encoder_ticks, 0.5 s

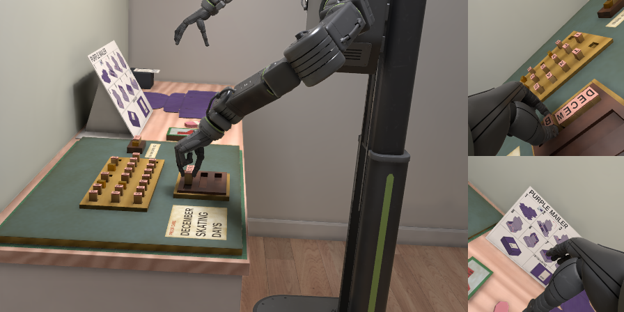R joints -15 133 -6 121 78 -22 60, 476 -352 1100, 0 0 -100, 100 0 0, 81, tips 13 -10 103, 18 89 104, 3 90 105, -11 90 102, -24 88 86. L joints 62 70 -103 118 18 -49 84, 437 277 862, -1 -1 -100, -100 -1 1, 6, tips 12 -26 104, 13 -51 106, 6 -38 53, -8 -36 48, -18 -35 43. Torso joints 799. Base. Camera 359 1654 1343, -2 -95 -30, -100 0 6
1876,3559,1974,3429,2931,1803,2726,81,13,-10,103,18,89,104,3,90,105,-11,90,102,-24,88,86,2756,2840,873,3396,2247,1496,3003,6,12,-26,104,13,-51,106,6,-38,53,-8,-36,48,-18,-35,43,799,0,0,2048

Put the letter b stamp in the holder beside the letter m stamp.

1876,3559,1974,3429,2931,1803,2726,81,13,-10,103,18,89,104,3,90,105,-11,90,102,-24,88,86,2736,2827,875,3382,2217,1501,3026,0,13,-38,101,15,-39,101,6,-37,54,-8,-35,48,-18,-35,43,799,0,0,2048
